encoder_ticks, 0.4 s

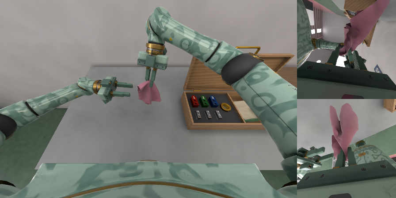R joints 86 10 -72 75 155 -135 138, 428 -2 280, -44 15 -89, -33 -94 0, 10. L joints 53 50 -68 94 -37 67 -121, 422 92 244, -13 -99 2, 99 -13 0, 42. Torso joints 384. Base. Head 0 54. Camera 123 0 591, 58 0 -81, 0 -100 0
3024,2163,1232,2901,3814,516,3624,10,2646,2619,1270,3121,1626,2810,669,42,384,0,0,2048,2049,2667

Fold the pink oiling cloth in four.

3024,2163,1232,2900,3814,515,3623,5,2620,2658,1276,3238,1650,2605,764,45,384,0,0,2048,2048,2667
